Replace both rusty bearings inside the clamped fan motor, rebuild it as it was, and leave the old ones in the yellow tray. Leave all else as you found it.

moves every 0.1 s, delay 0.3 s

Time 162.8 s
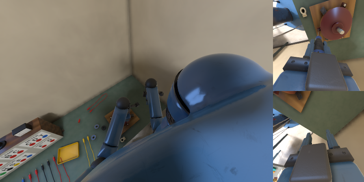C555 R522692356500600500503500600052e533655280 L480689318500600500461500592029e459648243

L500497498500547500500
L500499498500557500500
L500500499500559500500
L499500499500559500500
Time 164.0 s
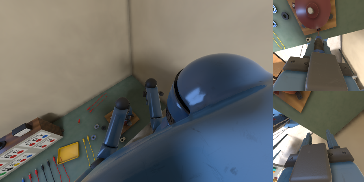C555 R522692356500600500503500600052e533655280 L479687317500600500599500513029e458648242

L499501500500556500500
L499503500500540500500
L500506500500522500500
L500505500500510500500
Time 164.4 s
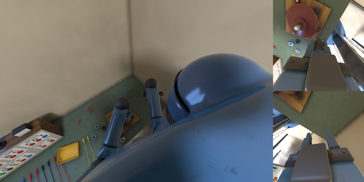C555 R522692356500600500503500600052e533655279 L479687317500600500572500431029e459648242

hold
L500501500
hold
L500501500500495500500
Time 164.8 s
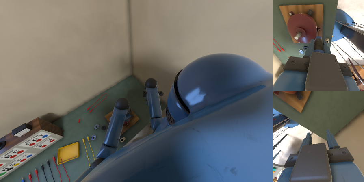C555 R522692356500600500503500600052e533655280 L479689317500600500548500412029e458648242

L500501499500475500500
L501501499500452500500
L501501499500442500500
L501501499500440500500
L501501499500439500500
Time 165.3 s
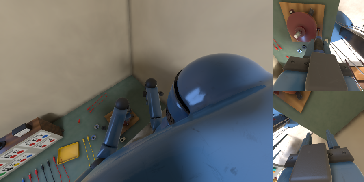C555 R522692356500600500503500600052e533655280 L479689317500600500561500421029e458648242

L501501500500439500500
L501501500500440500500
L501501500500439500500
L501501501500439500500
